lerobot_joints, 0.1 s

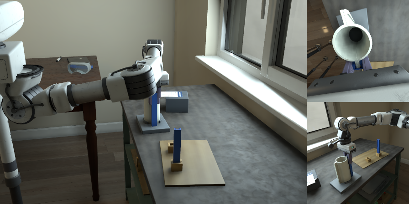R joints 21 102 -85 97 -78 93 -14, 693 251 133, 0 1 -100, 100 2 0, 22. Torso joints 531. Base. Camera 447 -991 609, 18 92 -36, 98 -19 0
{"j1.pos": 20.9, "j2.pos": 101.6, "j3.pos": -85.0, "j4.pos": 97.3, "j5.pos": -77.6, "j6.pos": 93.2, "j7.pos": -14.1, "grip.pos": 20, "t1.pos": 530.6, "forward.pos": 0.0, "left.pos": 0.0, "turn_left.pos": 0.0}

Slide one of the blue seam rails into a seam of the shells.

{"j1.pos": 21.0, "j2.pos": 101.4, "j3.pos": -85.2, "j4.pos": 97.5, "j5.pos": -77.9, "j6.pos": 92.9, "j7.pos": -14.0, "grip.pos": 38, "t1.pos": 530.2, "forward.pos": 0.0, "left.pos": 0.1, "turn_left.pos": 0.0}
